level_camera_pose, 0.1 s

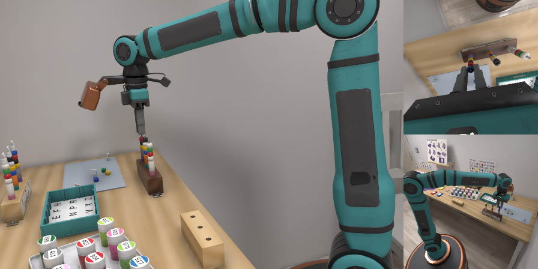R -193 233 994, 0 100 0, 33 0 -94, 16. Base. Camera 379, -1 25 97, 100 6 0
R452558499500600500533500406016 B500500500

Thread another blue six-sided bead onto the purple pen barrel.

R452560499500600500533500406000
